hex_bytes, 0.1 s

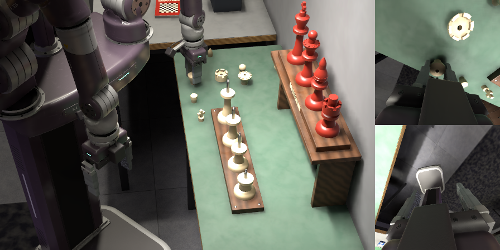R -198 961 911, 0 100 0, -64 0 -77, 94. L -4 1133 1521, 0 100 0, 45 0 -89, 37. Base. Camera 1163, -1 66 75, 100 2 0

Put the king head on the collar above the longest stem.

8008008008008008000008088207667FD7F981AAC3800800800
